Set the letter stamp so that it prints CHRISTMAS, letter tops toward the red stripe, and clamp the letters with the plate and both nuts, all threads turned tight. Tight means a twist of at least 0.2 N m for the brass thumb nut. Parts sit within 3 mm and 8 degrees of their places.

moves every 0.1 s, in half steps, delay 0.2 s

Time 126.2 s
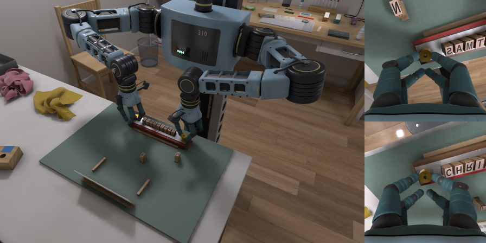C542 R455652424500600500573500432020t518482631i519519632m481510629r481489629e401584479 L508652406500600500429500571018t518517631i519483631m481493627r481507627e580580384

R503500526500660500500 L497500476500660500500i500511497
R509500524500660500500 L493500478500660500500i500511496m500501500r500499500
R515500523500660500500t500505499i500493498m500501500r500499501e498502504 L487500479500660500500i500512496e488496499
R519500519500660500500r500498501e502500496 L483500485500660500500
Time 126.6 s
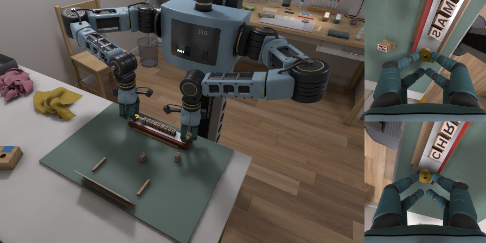C542 R453652429500600500482500402020t518482631i519518631m481510629r481489629e400585482 L509652402500600500521500598019t518517631i519482631m481492627r481508627e582580385

R521500515500660500500m500502500e504500490 L481498489500658500500
R524500509500660500500t500504498e507504484 L480498493500642500500i500511496m500499500r500501500
R526500505500656500500i500494498r500499500e505506484 L482500497500614500500t500495498i500508497
R522500501500636500500e505506484 L494500500500548500500t500498499i500503499m500499500r500501500
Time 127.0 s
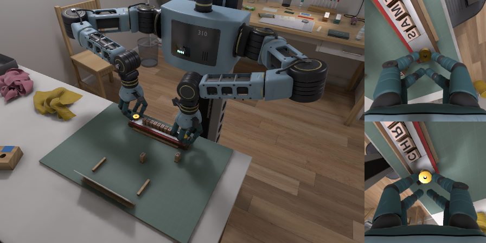C542 R456652432500600500412500452020t518482632i519519631m481511629r481488630e400585483 L507652399500600500589500545019t518517631i519482631m481493627r481508628e580580384

R518498501500606500500t500503499r500500499e503508486 L504498502498478502500t500501500i500499500
R508498500500546500500t500501500i500498500r500501500 L514496505498414502500t500503500i500497500m500497500r500503500
R498496502500482500500t500499500i500502500m500501500r500499500 L520496509500374500500t500505500i500495500m500495500r500505500
R488496503500420500500t500496500i500504500m500503500r500497500 L521496515500354500500t500506500i500494500m500489502r500511502
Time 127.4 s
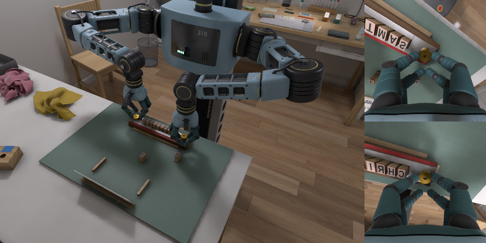C542 R459652432500600500404500527019t518482631i519518631m481512629r481488629e401586480 L505652398500600500600500508020t518518631i519482631m481492628r481508628e578580384

R482496503500378500500t500494500i500505499m500505500r500494500 L521496519500344500500t500504500i500497500m500489503r500511503
R478496499500356500500t500494500i500505500m500509501r500491501e495494514 L517496523500342500500t500501500m500490503r500509503
R476496495500346500500t500498500i500503500m500508501e495492514 L511498523500340500500r500506502
R479496489500342500500i500501500m500507501r500494501e498490508 L505500524500340500500m500496501r500504501e494498500
